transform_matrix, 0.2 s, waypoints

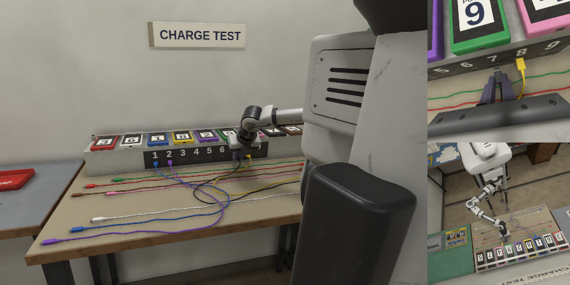R 815 -147 47, 57 -9 -82, -16 -99 0, 15. Base. Camera 54 271 410, 87 -36 -33, -38 -92 0
matrix: 0.805 -0.162 0.571 0.815 -0.131 -0.987 -0.094 -0.147 0.579 0.001 -0.816 0.047; gripper: 0.015
base: 0.000 0.000 0.000

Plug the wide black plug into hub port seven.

matrix: 0.805 -0.161 0.571 0.823 -0.132 -0.987 -0.094 -0.148 0.579 0.000 -0.816 0.048; gripper: 0.000
